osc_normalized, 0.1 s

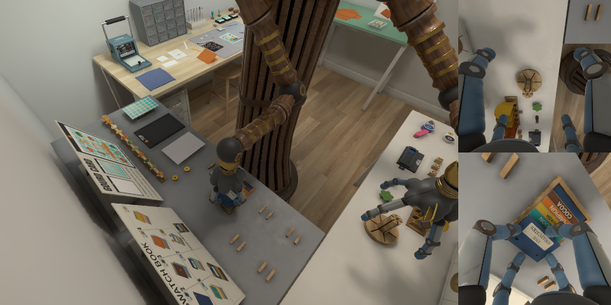R 495 -254 48, 0 0 -100, 71 71 0, 79, tips 0 -50 179, 43 0 177, 0 49 178, -43 0 177. L 662 284 213, 0 0 -100, 0 -100 0, 195, tips 0 110 179, 110 0 179, 0 -110 179, -110 0 179. Base. Camera 927 -275 859, -62 3 -78, 1 100 3

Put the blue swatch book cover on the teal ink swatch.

[0.000, 0.002, -0.017, 0.000, 0.000, 0.000, 0.34, 0.000, 0.000, 0.000, 0.000, 0.000, 0.000, 0.000, 0.000, 0.000, 0.000, 0.000, 0.000, -0.003, 0.002, 0.001, 0.000, 0.000, 0.000, -1.00, 0.000, 0.000, 0.000, 0.000, 0.000, 0.000, 0.000, 0.000, 0.000, 0.000, 0.000, 0.000, 0.000, 0.000, 0.000]
